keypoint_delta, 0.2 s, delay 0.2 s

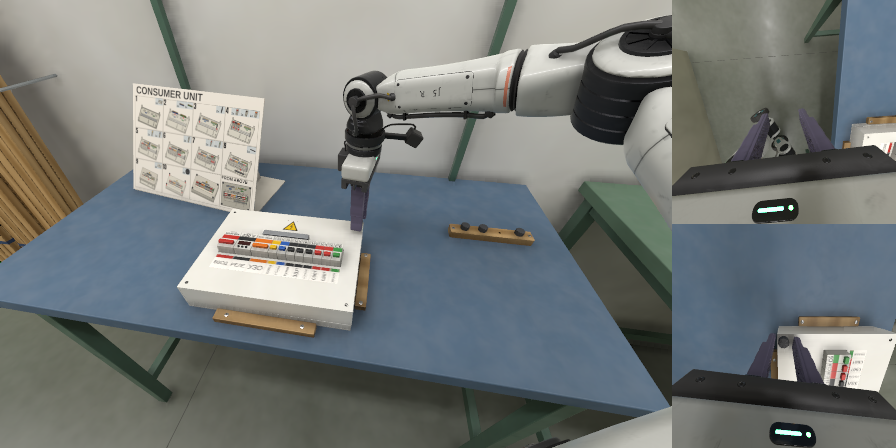R 51 390 454, 0 100 0, -30 0 -95, 32. L -424 311 86, 0 100 0, 9 0 100, 55. Base. Camera 474, 0 67 75, 100 0 0

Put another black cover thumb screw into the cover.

R514484501497501506505501495 B500500500
